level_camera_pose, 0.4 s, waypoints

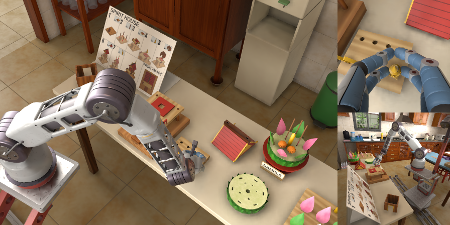R 108 1133 704, 26 71 66, 93 0 -37, 0, tips 18 -5 147, 18 9 147, -18 18 147, -18 -15 147. Base. Camera 1997, 0 77 64, 100 -1 0
R527783426526571566593500463000t500500500i500500500m500500500r500500500 B500500500

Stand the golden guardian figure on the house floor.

R527782426525572565593500463000t500505498i500494497m500492498r500506498
